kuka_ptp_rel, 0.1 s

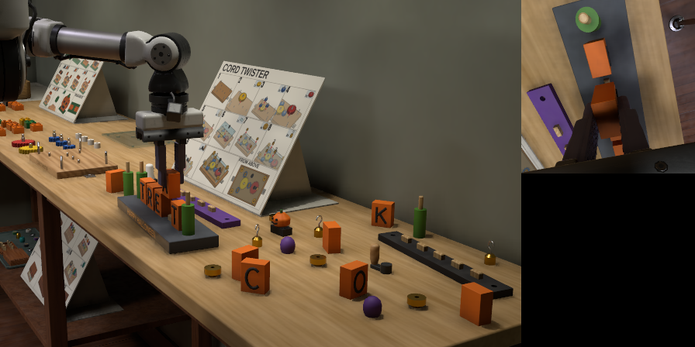R joints -87 94 93 131 89 85 -128, 579 134 105, 0 1 -100, -100 10 0, 21. Torso joints 655. Base. Camera 16 -1101 434, 51 83 -23, 86 -52 0

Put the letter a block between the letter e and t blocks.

PTP_REL {A1 0.08, A2 -0.71, A3 1.58, A4 -0.20, A5 1.57, A6 -0.75, A7 0.02}
GRIP(0.0)
